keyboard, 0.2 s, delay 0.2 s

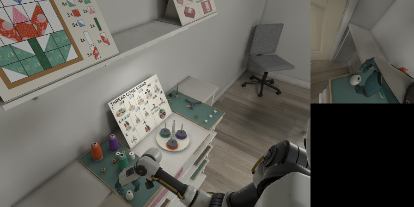R -110 877 502, 0 100 0, -99 0 -12, 44, tips 15 18 125, 24 77 125, 6 76 125, -10 40 66, -22 39 60. Base. Camera 941, 1 61 80, 100 -1 0

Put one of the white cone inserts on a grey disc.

> a1 f9 x1
